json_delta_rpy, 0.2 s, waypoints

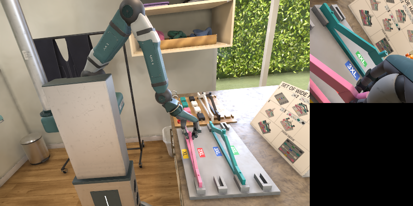R -40 -427 120, -21 2 -98, 4 -100 -3, 8, tips 16 36 125, 22 59 125, 4 58 126. Base. Camera -730 -310 603, 92 4 -39, 0 -99 -10

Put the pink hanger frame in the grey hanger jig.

{"arm": {"position": {"x": -0.9, "y": 0.6, "z": -1.8}, "rotation": {"roll": 0.0, "pitch": 0.1, "yaw": 0.0}, "grip": 0.00, "thumb": {"thumb_x": 0.0, "thumb_y": 9.2, "thumb_z": -2.5}, "index": {"index_x": -0.4, "index_y": -3.8, "index_z": -1.0}, "middle": {"middle_x": -0.1, "middle_y": -4.8, "middle_z": -1.9}}, "base": {"forward": -0.1, "left": 0.0, "turn_left": 0.0}}
